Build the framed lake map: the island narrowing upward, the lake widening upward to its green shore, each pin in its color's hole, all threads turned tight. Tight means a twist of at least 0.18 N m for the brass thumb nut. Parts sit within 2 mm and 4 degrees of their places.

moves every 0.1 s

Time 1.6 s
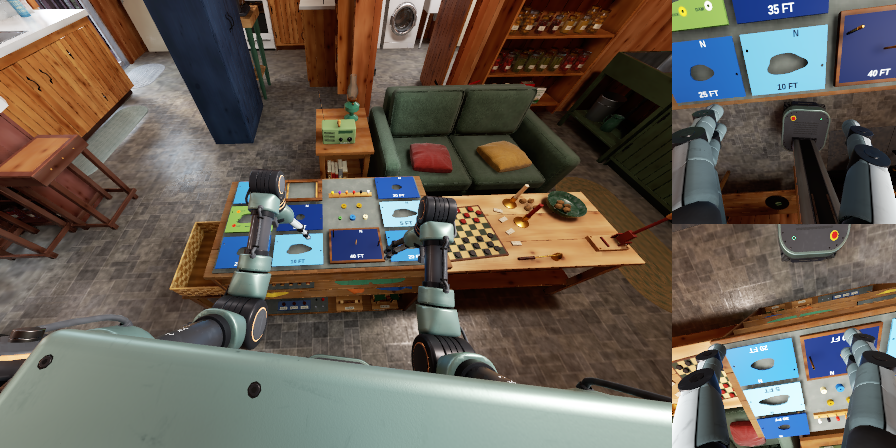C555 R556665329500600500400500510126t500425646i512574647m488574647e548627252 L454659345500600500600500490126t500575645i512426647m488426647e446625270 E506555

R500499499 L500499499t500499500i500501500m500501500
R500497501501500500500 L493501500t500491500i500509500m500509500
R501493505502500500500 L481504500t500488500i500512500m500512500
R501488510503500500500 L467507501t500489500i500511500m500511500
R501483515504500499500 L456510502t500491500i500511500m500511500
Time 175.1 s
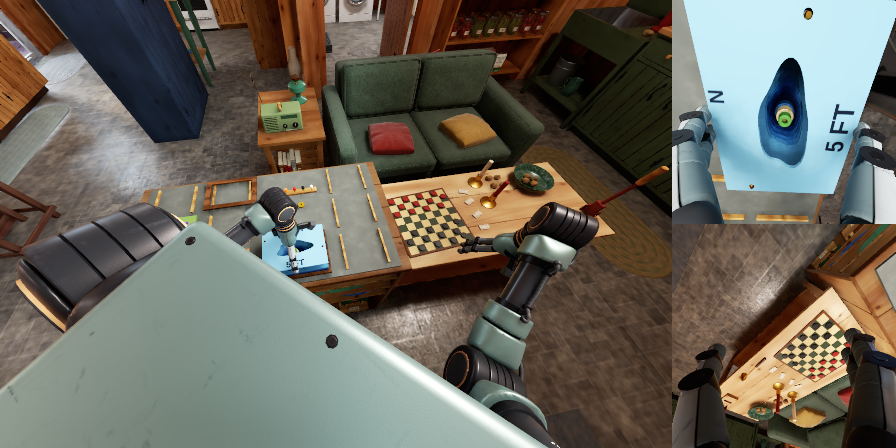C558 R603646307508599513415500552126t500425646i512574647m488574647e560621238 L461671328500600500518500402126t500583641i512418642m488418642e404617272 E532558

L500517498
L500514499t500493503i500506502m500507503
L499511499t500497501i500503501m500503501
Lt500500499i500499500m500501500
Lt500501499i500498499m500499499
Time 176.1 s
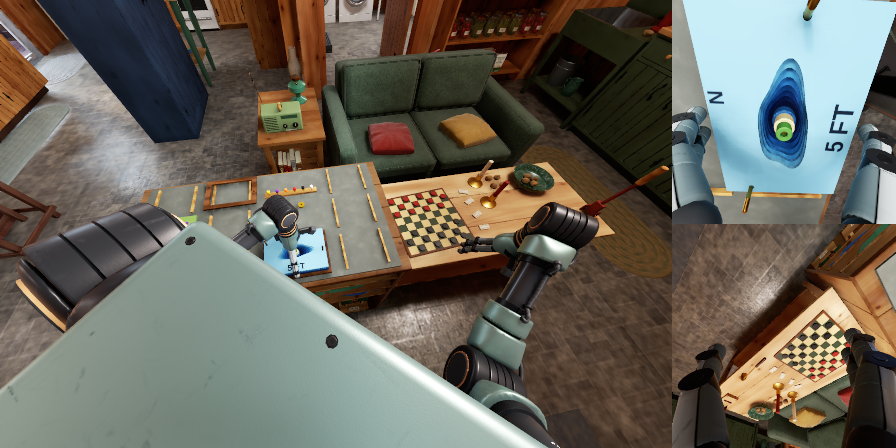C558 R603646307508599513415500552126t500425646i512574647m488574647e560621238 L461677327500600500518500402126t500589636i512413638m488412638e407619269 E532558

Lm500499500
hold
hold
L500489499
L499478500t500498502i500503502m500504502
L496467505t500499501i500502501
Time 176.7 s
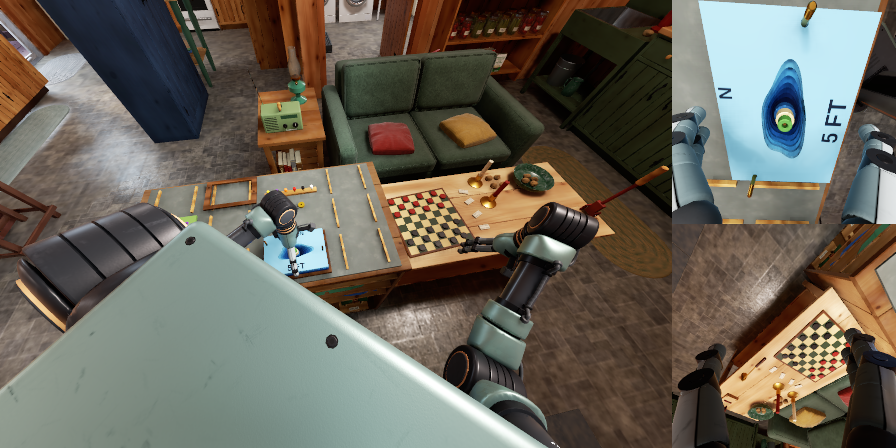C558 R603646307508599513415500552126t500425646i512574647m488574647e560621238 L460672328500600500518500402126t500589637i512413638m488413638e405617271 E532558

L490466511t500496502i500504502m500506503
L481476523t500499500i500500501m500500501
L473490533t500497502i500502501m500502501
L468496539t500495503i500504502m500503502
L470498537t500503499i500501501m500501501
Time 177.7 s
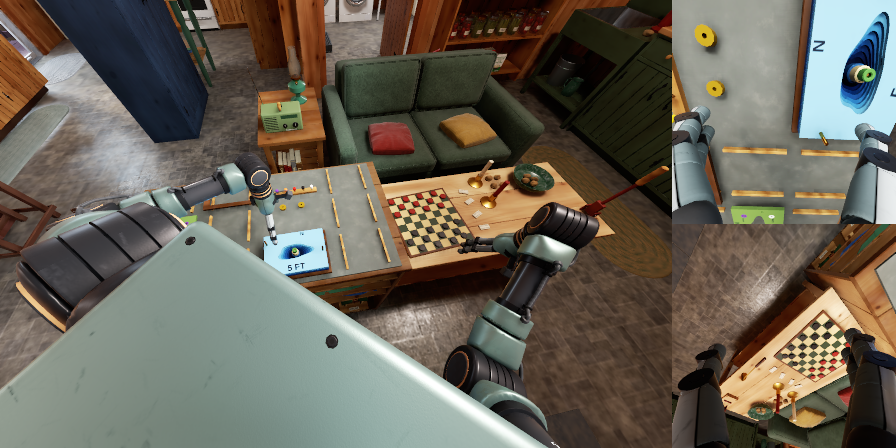C558 R603646307508599513415500552126t500425646i512574647m488574647e560621238 L443663350500600500518500402126t500586638i512415640m488415640e387591295 E532558

hold
hold
hold
L500499498
L501499497
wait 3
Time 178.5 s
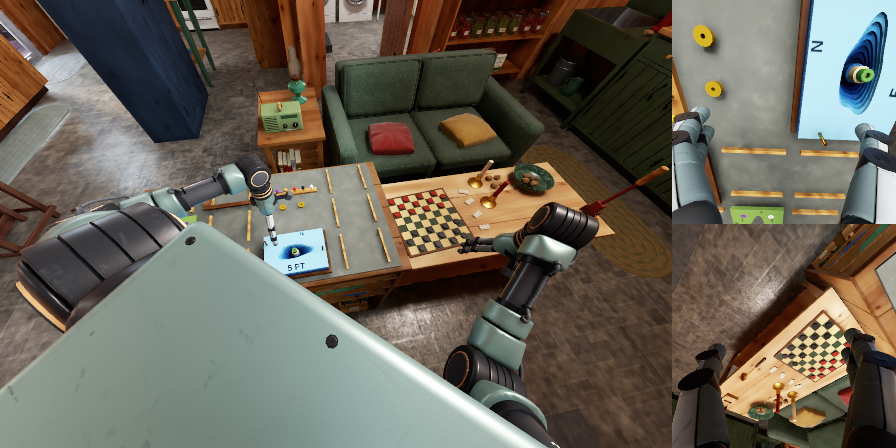C558 R603646307508599513415500552126t500425646i512574647m488574647e560621238 L443664350500600500518500402126t500586638i512415640m488415640e387591295 E532558

B497502505
B490507519
B479513538
B470518553
B465520559
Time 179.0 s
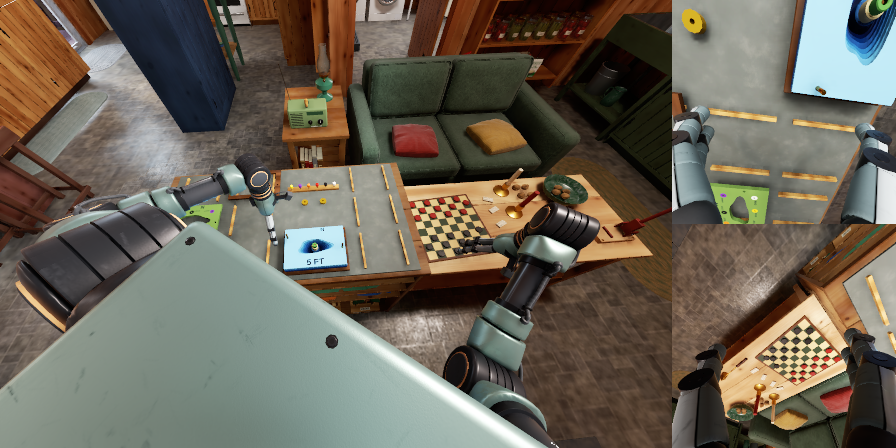C559 R602646307508599513415500552126t500425646i512574647m488574647e561621236 L442663349500600500518500402126t500586638i512415640m488415640e389590297 E532558

B468519554
B475515543
B487508524
L506498501
hold
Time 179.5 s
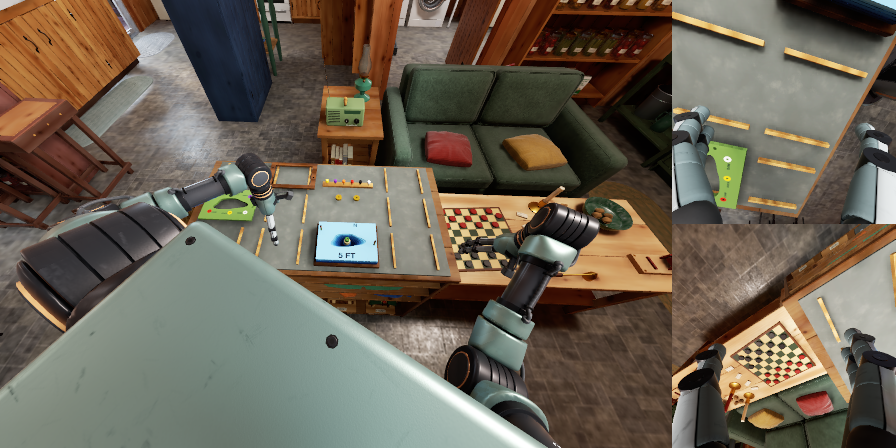C558 R604646307508599513415500553126t500425646i512574647m488574647e562621238 L444663350501600500518500402126t500586638i512415640m488415640e388591295 E532558

hold
hold
hold
hold
hold
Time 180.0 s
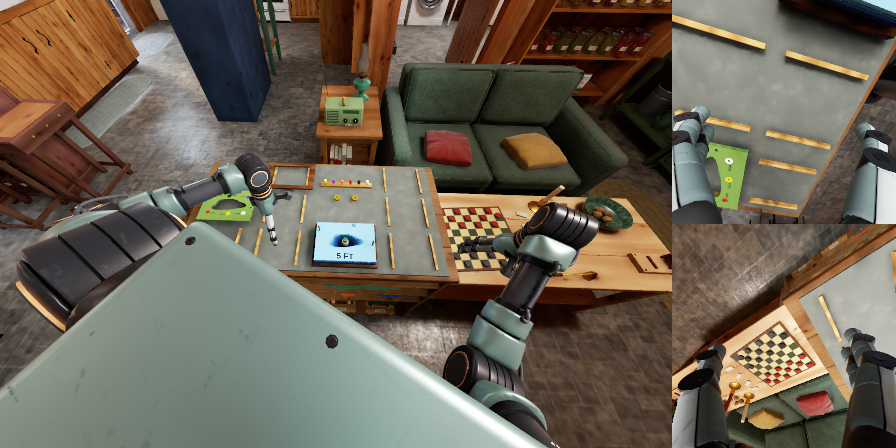C558 R603645307508599513415500552126t500425646i512574647m488574647e561621238 L443664350500600500518500402126t500586638i512415640m488415640e388591295 E532558

hold
hold
hold
L489501504
L478503510
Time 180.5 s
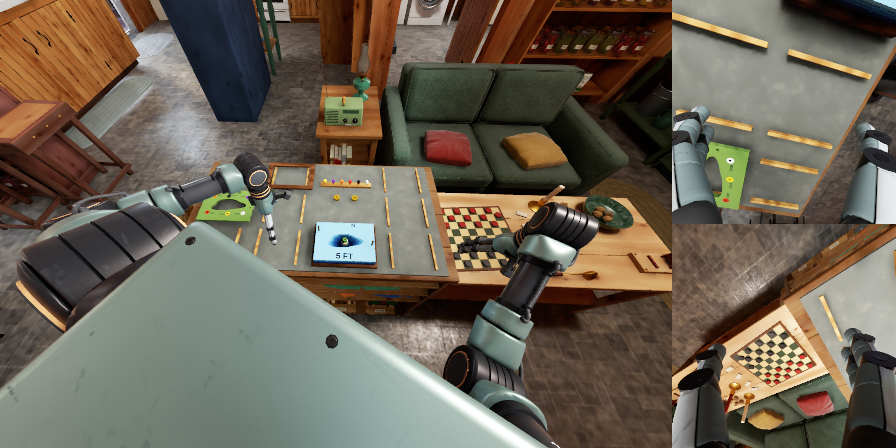C558 R603646307508599513415500552126t500425646i512574647m488574647e560621238 L440664351500600500518500402126t500586638i512415640m488415640e386590295 E532558

L465505518500501500500
L459507522500503500500
L454508525500504500500
L454508525501505500500
L453508525501506500500
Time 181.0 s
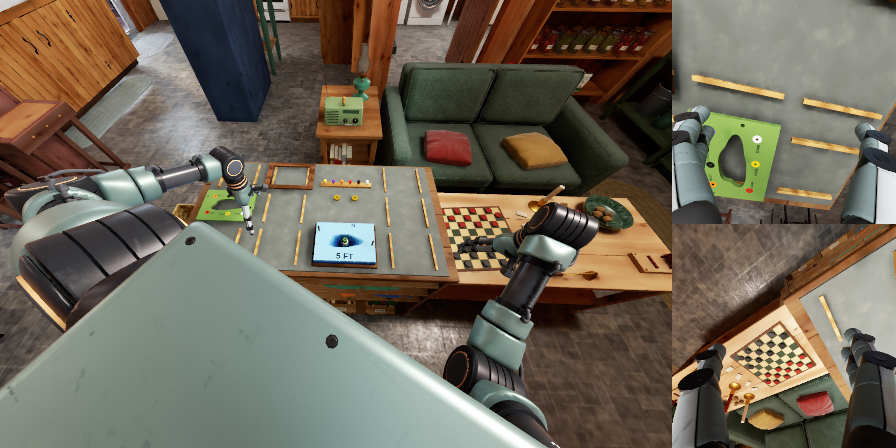C559 R603646307508599513415500552126t500425646i512574647m488574647e560621238 L419668363501600500512500401126t500586638i512415640m488415640e383578299 E532558

L453508524501506500500
L453509525500506501500
L453508525501506501500
L457508523501506500500
L461507521501506501500
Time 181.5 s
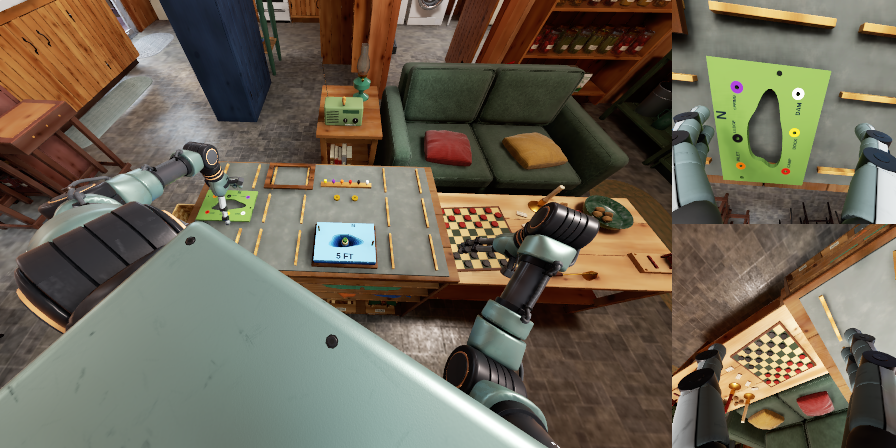C558 R603646307508599513415500552126t500425646i512574647m488574647e561621238 L395673376501600500502500400126t500586638i512415640m488415640e387585301 E532558

L469506517500505501500
L477505512500504501500
L486506507
L494508502
L498505500
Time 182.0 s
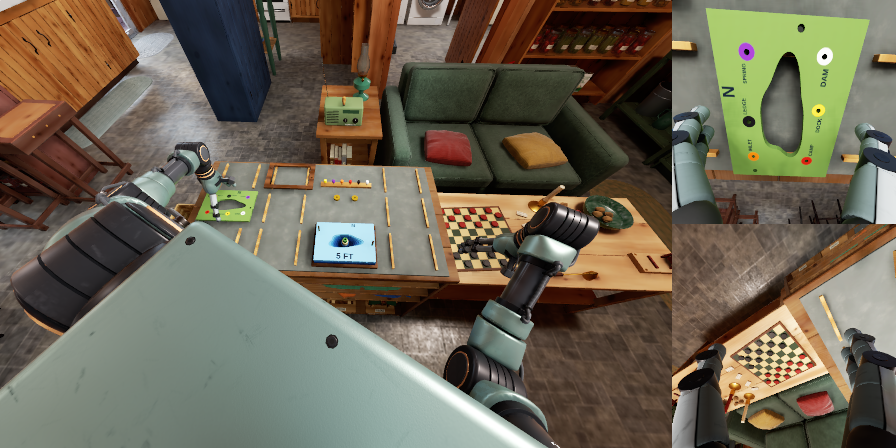C559 R603646307508599513415500552126t500425646i512574647m488574647e561621238 L386678381501600500497500400126t500586638i512415640m488415640e395591306 E532558

L500501499
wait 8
L500498499
hold
L500498498
hold
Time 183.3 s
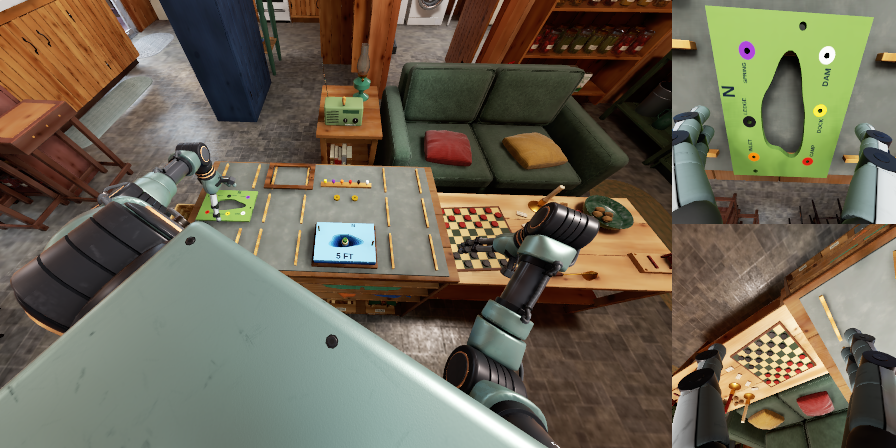C559 R603646307508599513415500552126t500425646i512574647m488574647e561621238 L386678381500600500497500400126t500586638i512415640m488415640e396592307 E532558

hold
hold
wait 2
L500502499
L499505500
L500508499
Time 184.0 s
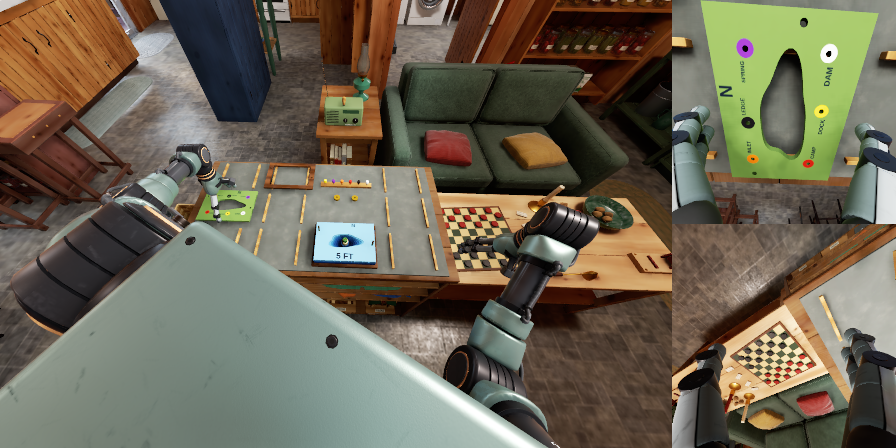C558 R603646307508599513415500552126t500425646i512574647m488574647e561621238 L386679381500600500497500400126t500586638i512415640m488415640e397593307 E532558

L501509499
L501508498
L501506499
L500505498
L500503498
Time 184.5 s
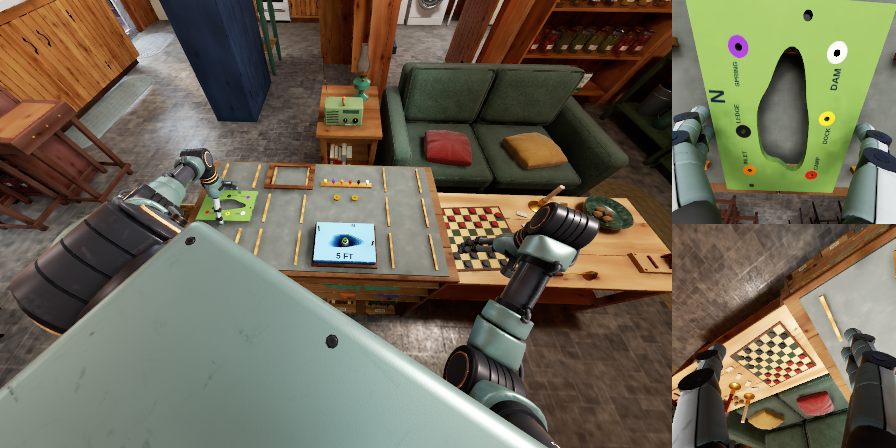C559 R603646307508599513415500552126t500425646i512574647m488574647e560621238 L386684381500600500497500400126t500586638i512415640m488415640e400595308 E532558

hold
L500499499
hold
hold
Lt500496503i500503502m500504503
Li500504503m500505503
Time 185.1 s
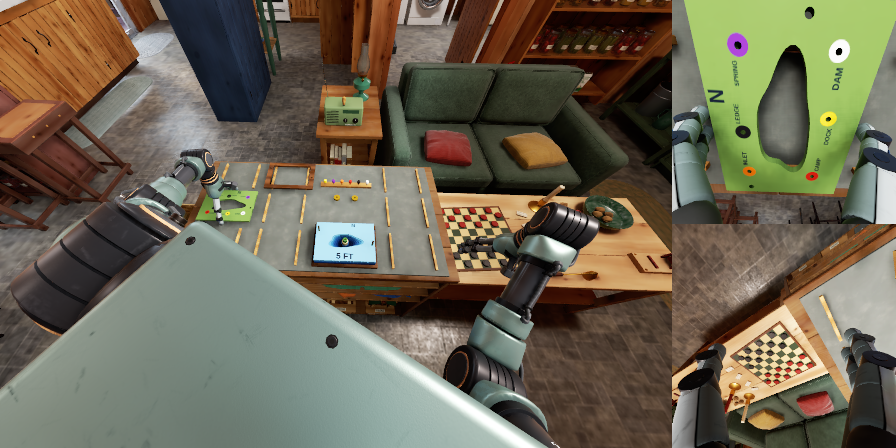C559 R603646307508599513415500552126t500425646i512574647m488574647e560621238 L386684381500600500497500400126t500586639i512416640m488416640e401595309 E532558

Lt500495503m500506503
Lt500501500i500504503m500501501
Lt500498501i500501500m500502501
Lt500494503i500503501m500505502
Lt500489505i500505502m500508504
Li500506503m500508504
Li500507503m500509504
hold
L500498499
L500496498
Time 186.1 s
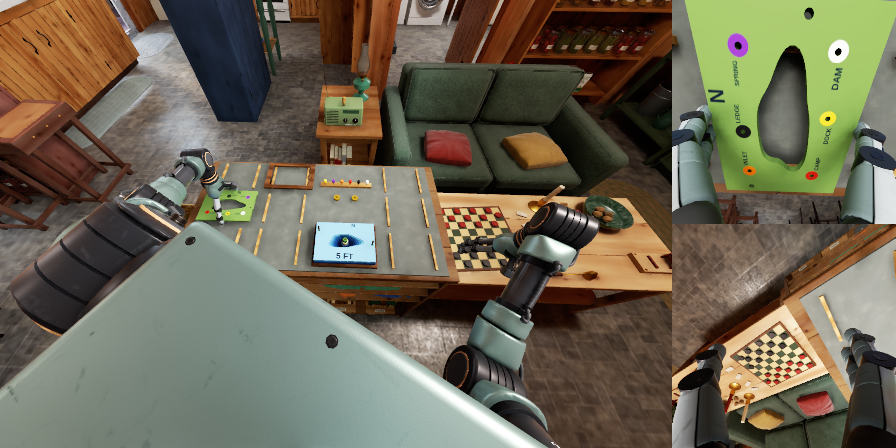C558 R603646307508599513415500552126t500425646i512574647m488574647e560621238 L386684381500600500497500400126t500583641i512419642m488419643e401595309 E532558

L500495498
L500492499
L502489499
L509486496
L518486491
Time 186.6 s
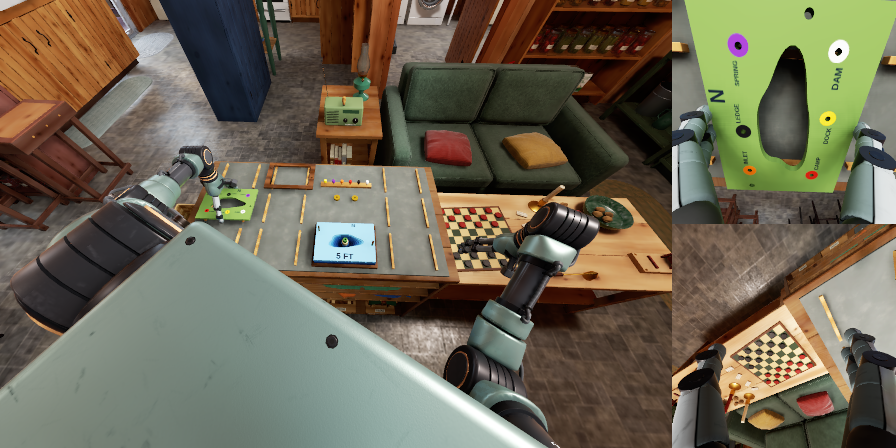C559 R603646307508599513415500552126t500425646i512574647m488574647e561621237 L388680380500600500497500400126t500583641i512419642m488419643e397594307 E532558

L531486486
L541486481
L548485479
L549486478
L548486480
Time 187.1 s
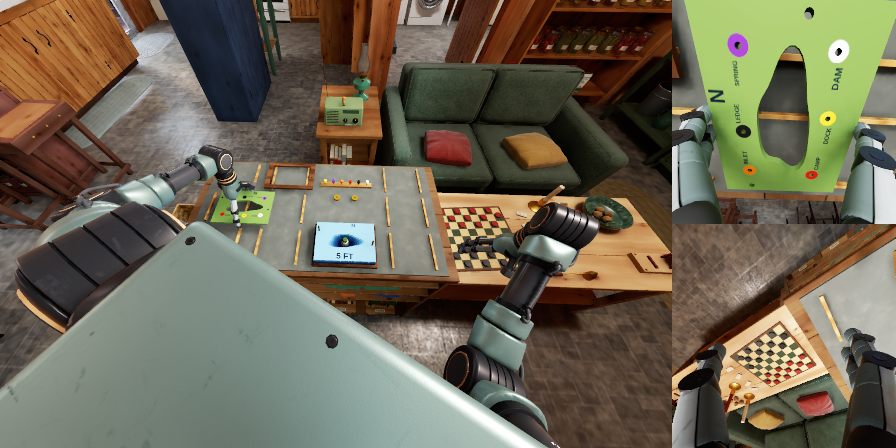C558 R603646307508599513415500552126t500425646i512574647m488574647e561621238 L410674372500600500497500400126t500583641i512419642m488419643e389588300 E532558

L548486480
L548486480
L548486479
L547486479
L544487481
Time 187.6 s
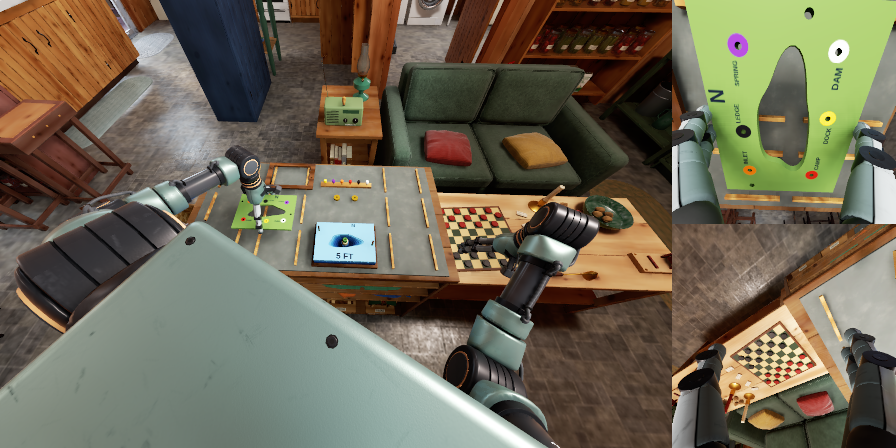C558 R603646307508599513415500552126t500425646i512574647m488574647e560621238 L434667362500600500497500400126t500583641i512419642m488419643e390592297 E532558

L538489484
L526492488
L514495493
hold
hold
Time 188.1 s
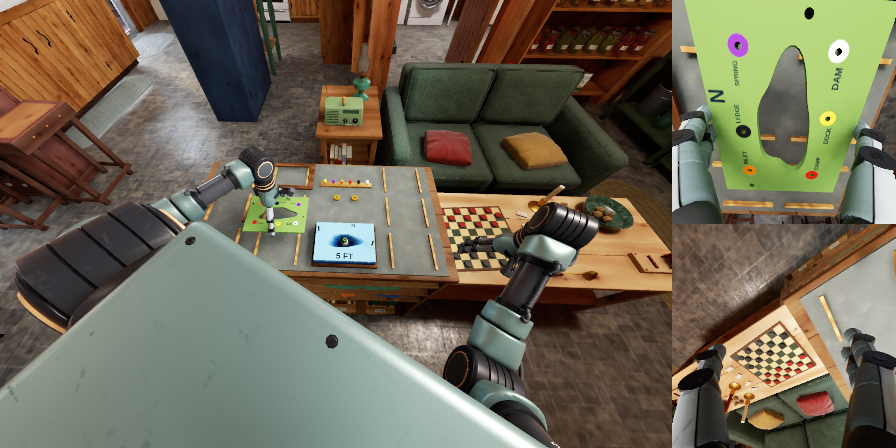C558 R603646307508599513415500552126t500425646i512574647m488574647e560621238 L443665358500600500497500400126t500583641i512419642m488419643e395600296 E532558

hold
hold
B500501499
B497504493
B493510480
B488519464
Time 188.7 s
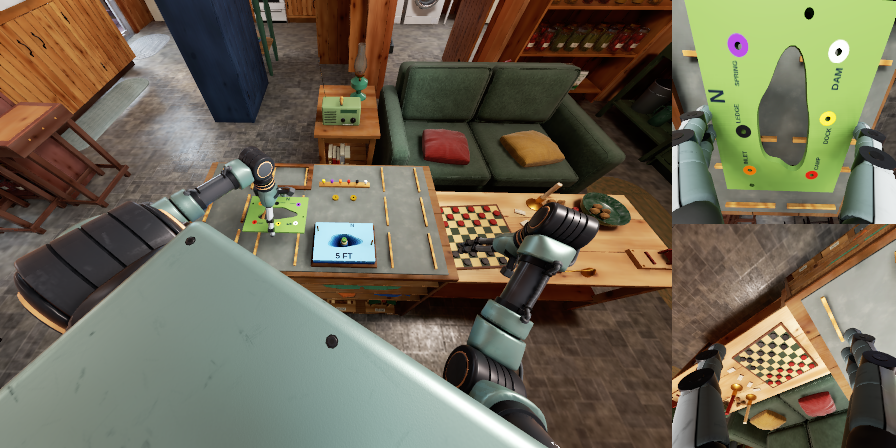C559 R603646307508599513415500552126t500425646i512574647m488574647e559621237 L443665358500600500497500400126t500583641i512419642m488419643e393599295 E532558

B485527450
B481533439
B479538429
B477541423
B477542421
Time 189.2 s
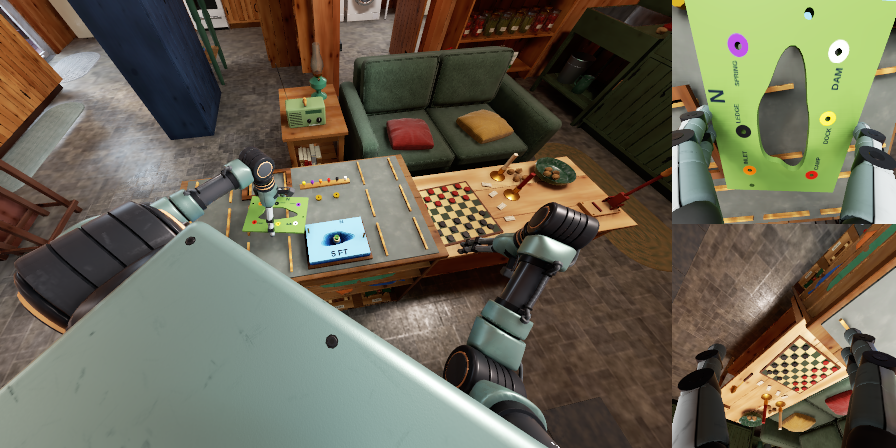C558 R603646307508599513415500552126t500425646i512574647m488574647e560621238 L443665359500600500497500400126t500583641i512419642m488419643e394600296 E532558

B478541424
B480537430
B481533436
B484527447
B489520462
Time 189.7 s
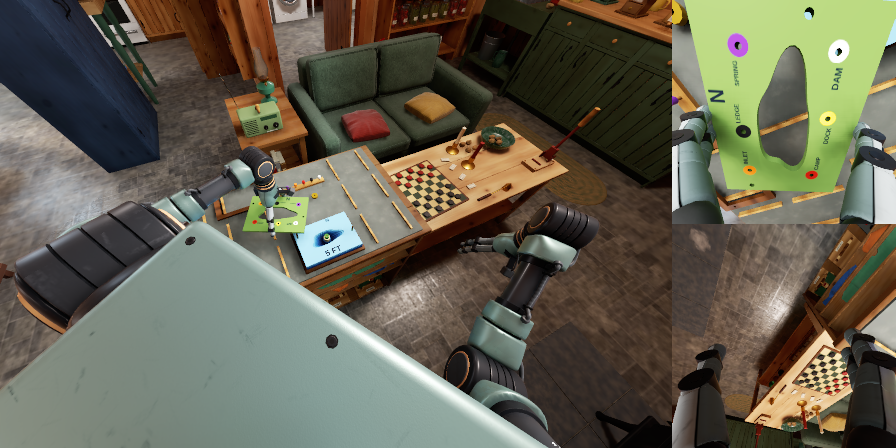C558 R604646307508599513415500552126t500425646i512574647m488574647e561621238 L444665359500600500497500400126t500583641i512419642m488419643e396600296 E532558

B493513476
hold
hold
hold
hold
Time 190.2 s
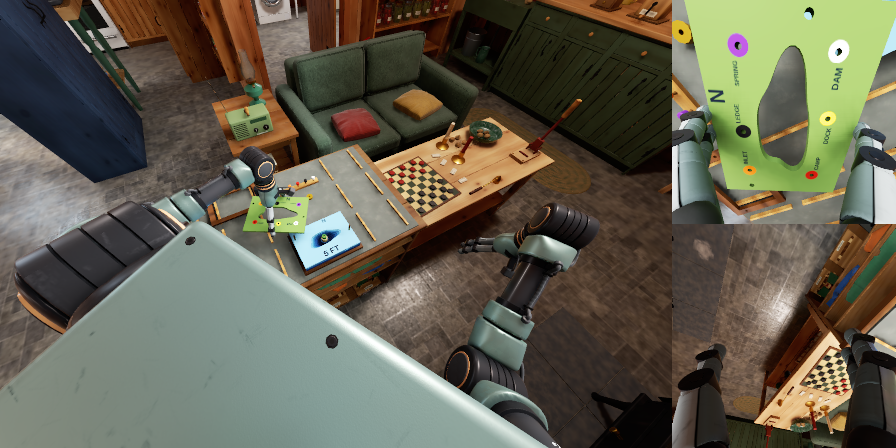C559 R603646307508599513415500552126t500425646i512574647m488574647e561621237 L443665358500600500497500400126t500583641i512419642m488419643e395600296 E532558

hold
hold
hold
hold
hold
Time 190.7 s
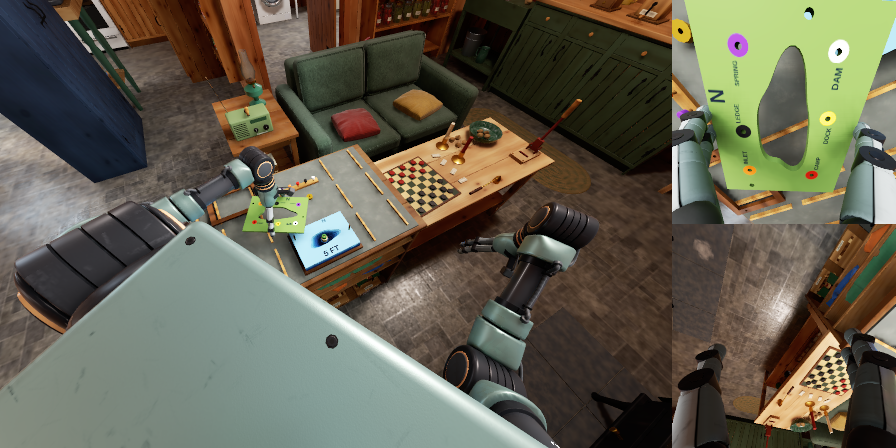C559 R603646307508599513415500552126t500425646i512574647m488574647e560621238 L443665358500600500497500400126t500583641i512419642m488419643e395600296 E532558

L512498494
L524498488500499500500
L537498482500493500500
L545498479500486500500
L550498478500482500500
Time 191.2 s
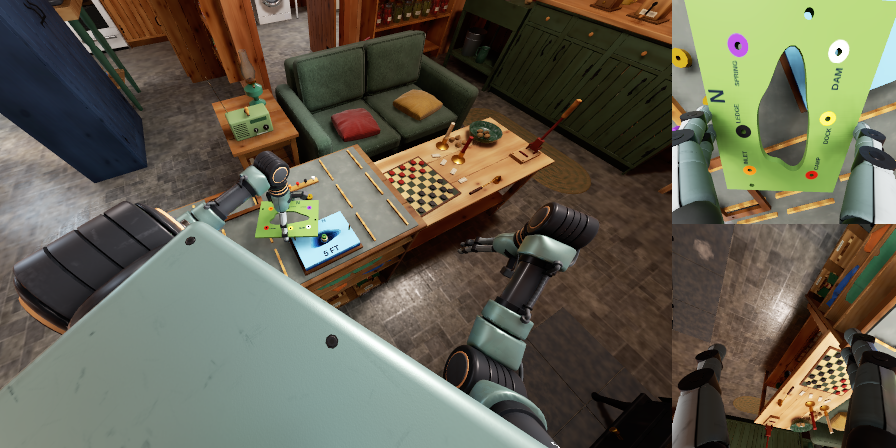C558 R603646307508599513415500552126t500425646i512574647m488574647e560621238 L457665353500600500507500400126t500583641i512419642m488419643e406612291 E532558

L551498478500482500500
L549498478500482500500
L545498479500482501500
L538498482500481501500
L530499486500483500500
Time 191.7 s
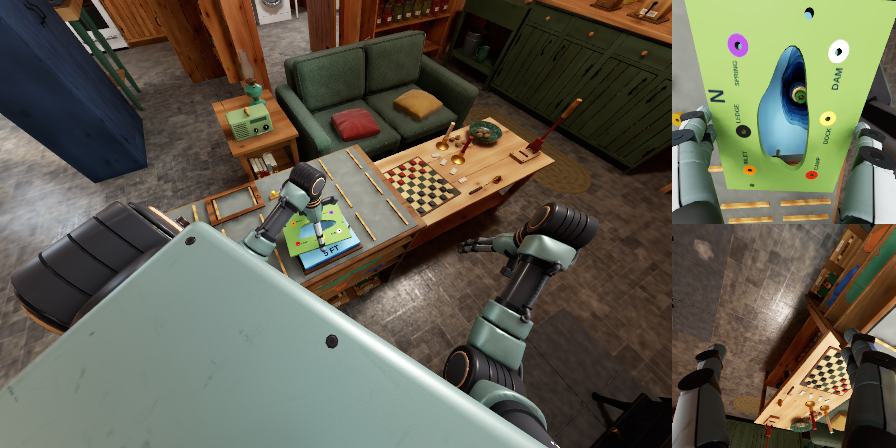C558 R603646307508599513415500552126t500425646i512574647m488574647e560621238 L480665343500600500538500408126t500583641i512419642m488419643e435627281 E532558

L519503491500489500500
R499499499 L509506495
L503505497
hold
hold
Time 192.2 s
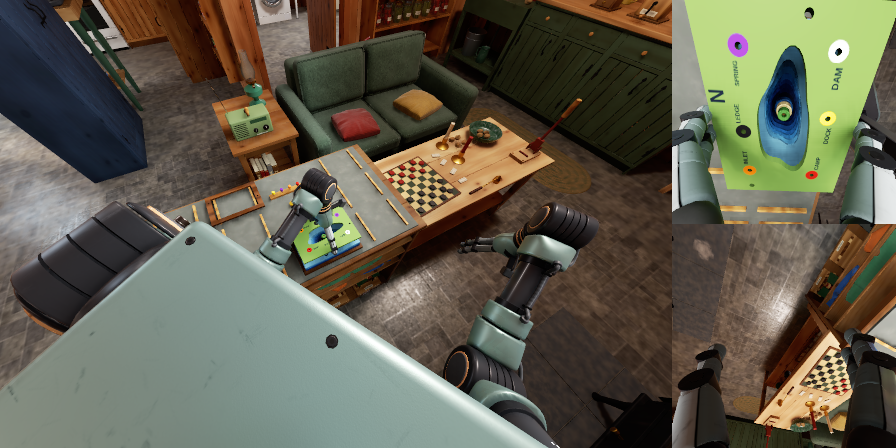C558 R603646307508599513415500552126t500425646i512574647m488574647e560621238 L485667341499600500547500412126t500583641i512419642m488419643e443629277 E532558

hold
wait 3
L499499500
hold
Lt500490504i500505502m500508503
hold
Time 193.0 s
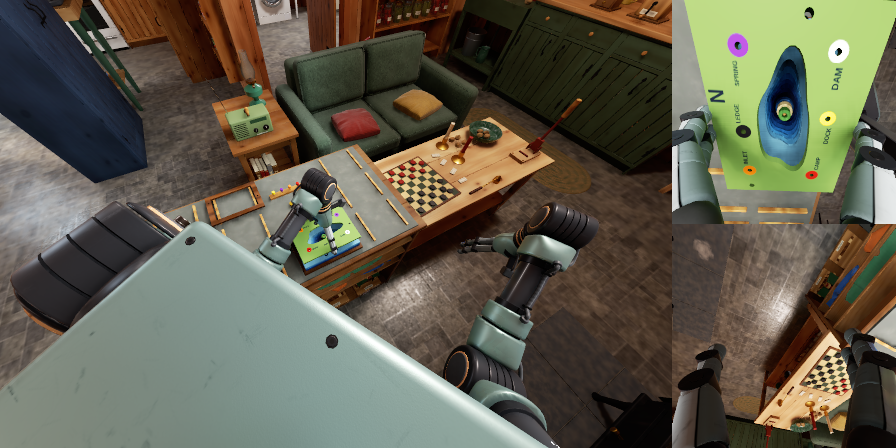C558 R603646307508599513415500552126t500425646i512574647m488574647e560621238 L485667341500600500547500412126t500583641i512419642m488419642e442629277 E532558

hold
hold
L500499499
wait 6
L500499499
L500500499
L500502499
L500503498
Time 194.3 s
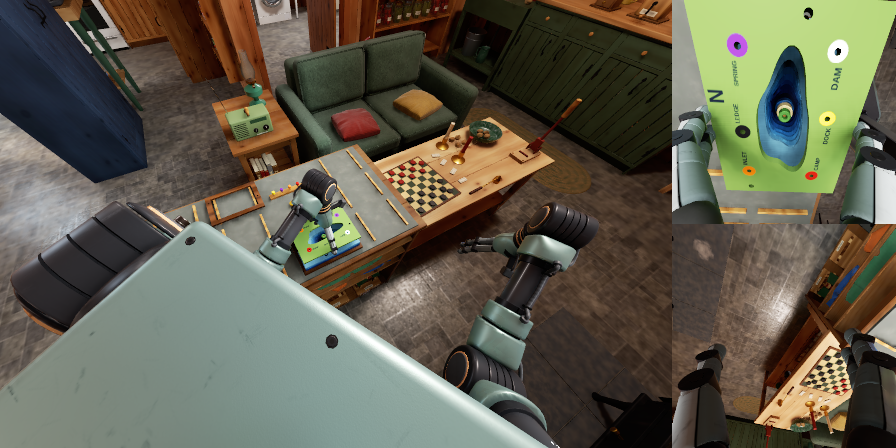C558 R603646307508599513415500552126t500425646i512574647m488574647e560621238 L485668341500600500547500412126t500582641i512418642m488418642e442629277 E532558

L500503498
L500503499
hold
hold
hold
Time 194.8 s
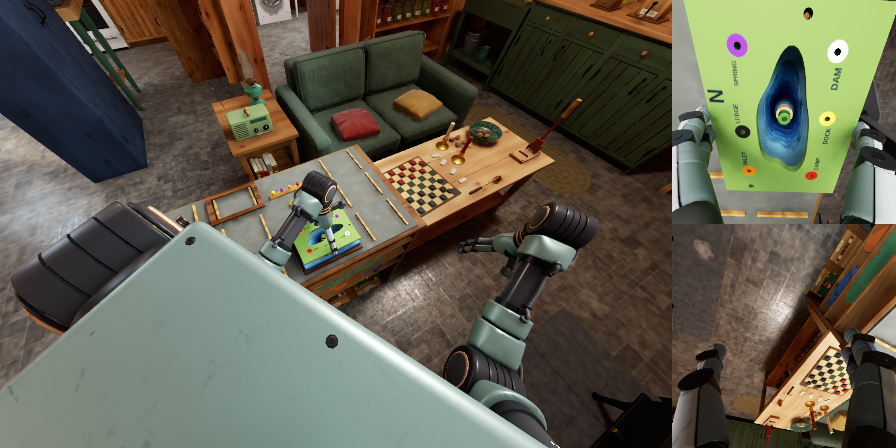C558 R603646307508599513415500552126t500425646i512574647m488574647e560621238 L485669341500600500547500412126t500582641i512418642m488418642e442629277 E532558

L500506499
L500513499
L500515498t500491504i500507503m500510504
L500512499t500494503i500505502m500507503
Lt500498501i500502501m500502501
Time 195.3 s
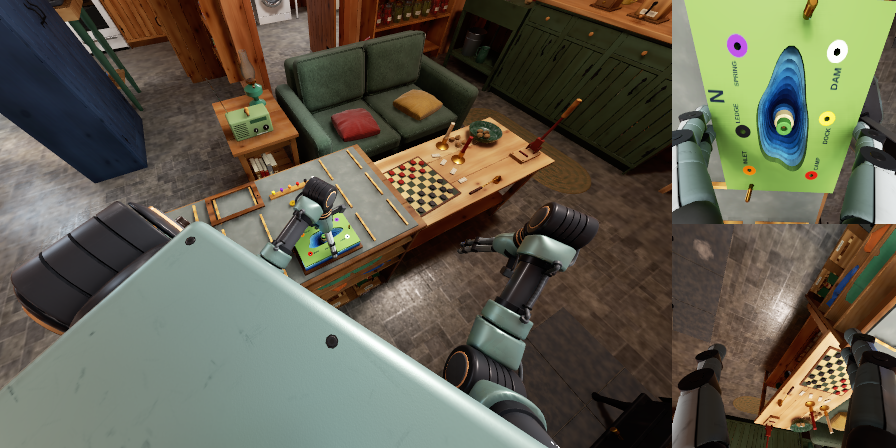C558 R603646307508599513415500552126t500425646i512574647m488574647e560621238 L485675341500600500547500412126t500583641i512418642m488418642e443629275 E532558

Lt500501499i500499499m500499499
Lt500502499i500498499m500498499
L499500499t500503498i500497498m500497498
Lt500504497i500496497m500496497
Lt500504497m500496497
Li500497498
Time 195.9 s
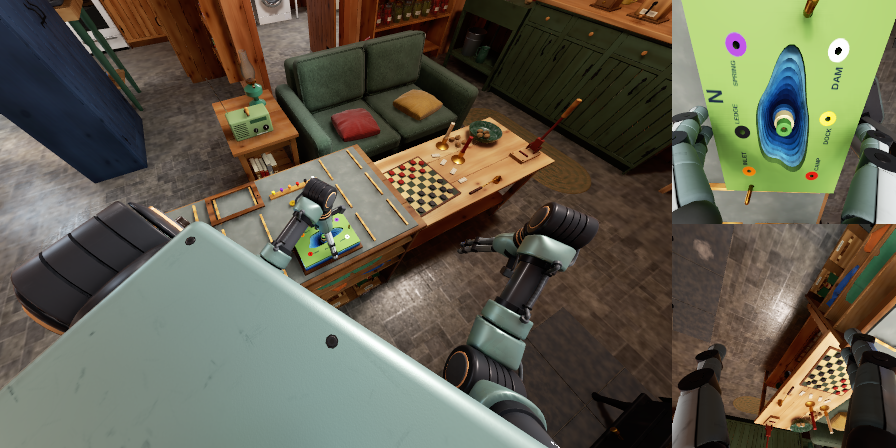C558 R603646307508599513415500552126t500425646i512574647m488574647e560621238 L485675341500600500547500412126t500587638i512414639m488414639e442629275 E532558

Lt500502499
Lm500499499
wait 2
L500487499
L498475500t500497502i500503502m500503502
L487470506i500501501m500501501
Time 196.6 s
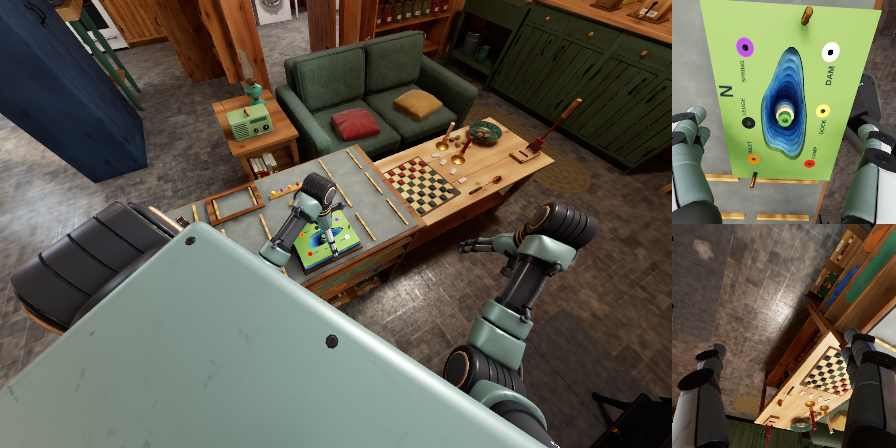C558 R603646307508599513415500552126t500425646i512574647m488574647e560621238 L484669341500600500547500412126t500588637i512413639m488413638e442629276 E532558

L473475512i500502502m500502502
L460485518t500498501i500501500m500501500
L451494522t500494503i500504502m500504502
L447499524t500499501i500501501m500501501
L447499524t500497502i500503502m500502502
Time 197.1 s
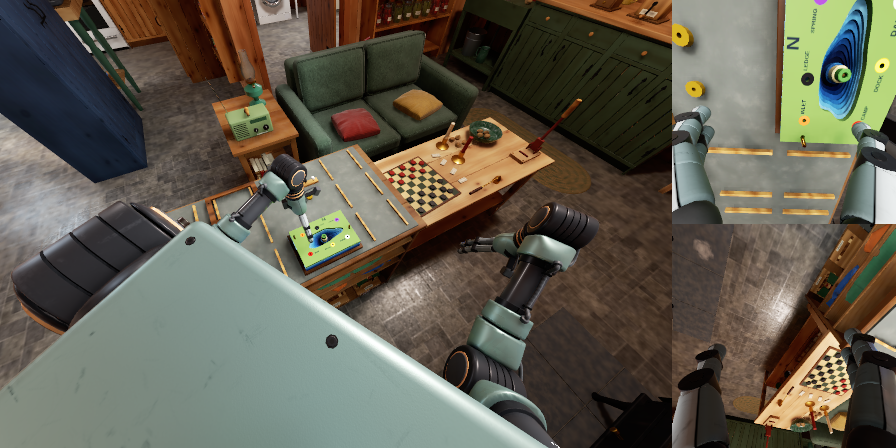C558 R603646307508599513415500552126t500425646i512574647m488574647e560621238 L463664351499600500547500412126t500584640i512416640m488415640e417619289 E532558

L448499524t500495503i500505503m500504503
L449498524t500502499i500499500m500499500
L448498524m500499499
L449499523
L448499523m500499499
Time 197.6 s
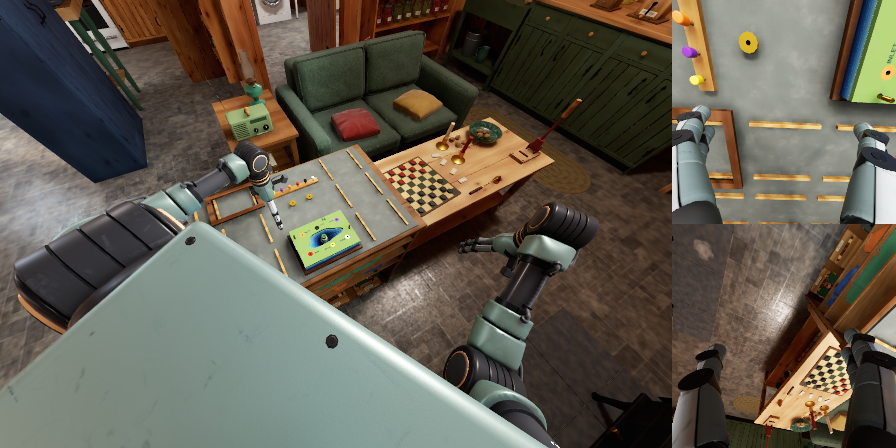C558 R603646307508599513415500552126t500425646i512574647m488574647e560621238 L437664364500600499547500412126t500585639i512416641m488416640e394597298 E532558

L450499523
L448500524
L449502523i500500499
L450507522
L452511522
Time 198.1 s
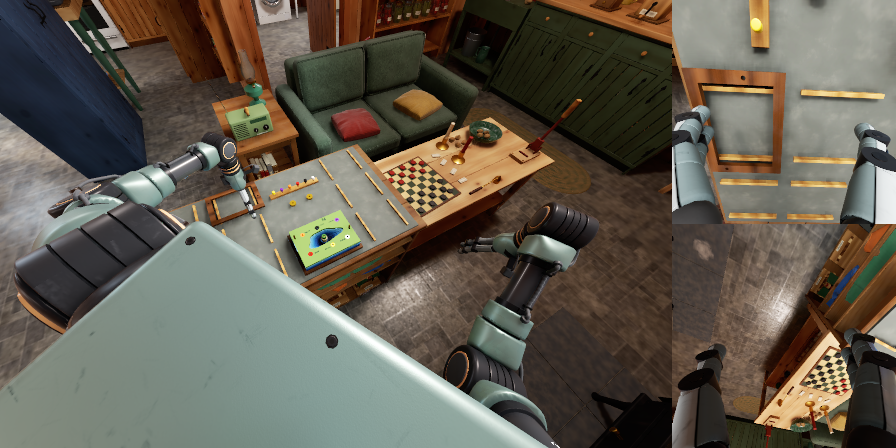C558 R603646307508599513415500552126t500425646i512574647m488574647e560621238 L410667376500600499547499412126t500586639i512416640m488415640e389586302 E532558

L455516521
L461518518
L468517514
L475514510
L486511505
